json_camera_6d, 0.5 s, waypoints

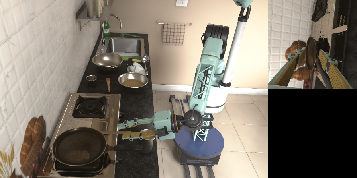R -44 211 1224, -95 19 26, 30 83 48, 56. Base. Camera 1083, 4 -84 -54
{"arm": {"position": [-0.044, 0.211, 1.224], "rotation": [0.125, -0.530, 0.839, 0.297, 0.827, 0.478], "gripper": 0.056}, "base": [0.000, 0.000, 0.000]}

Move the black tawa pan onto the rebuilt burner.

{"arm": {"position": [-0.067, 0.266, 1.227], "rotation": [0.120, -0.531, 0.839, 0.127, 0.846, 0.518], "gripper": 0.056}, "base": [0.000, 0.000, 0.000]}
